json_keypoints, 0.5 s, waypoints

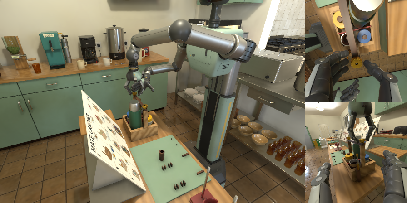R 448 -199 188, 50 87 -3, 87 -50 -1, 126, tips 0 -75 145, 23 74 147, 0 74 147, -23 74 147. L 546 -90 233, 0 -1 -100, 95 -31 0, 36, tips 0 28 144, 23 -26 146, 0 -26 147, -23 -26 147. Base. Camera 851 810 682, -38 -79 -48, -90 43 0
{"right": {"points": [388.4, -302.5, 191.4, 385.1, -162.1, 188.3, 511.7, -235.1, 187.4], "thumb": [0.0, -75.3, 145.1], "index": [23.0, 73.6, 146.7], "middle": [0.0, 73.6, 146.7], "ring": [-23.0, 73.6, 146.7]}, "left": {"points": [545.3, -89.3, 353.1, 572.2, -98.8, 233.2, 519.1, -81.3, 232.9], "thumb": [0.0, 27.8, 144.4], "index": [23.0, -25.8, 146.4], "middle": [0.0, -25.9, 146.6], "ring": [-23.0, -25.9, 146.8]}, "base": [0.0, 0.0, 0.000]}

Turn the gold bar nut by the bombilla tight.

{"right": {"points": [388.6, -302.4, 191.5, 385.3, -162.0, 188.3, 511.9, -235.1, 187.4]}, "left": {"points": [545.8, -90.4, 352.9, 565.0, -70.8, 232.8, 525.8, -110.8, 233.0], "thumb": [0.0, 27.5, 144.5], "index": [23.0, -26.2, 146.5], "middle": [0.0, -25.8, 146.7], "ring": [-23.0, -26.2, 146.9]}}
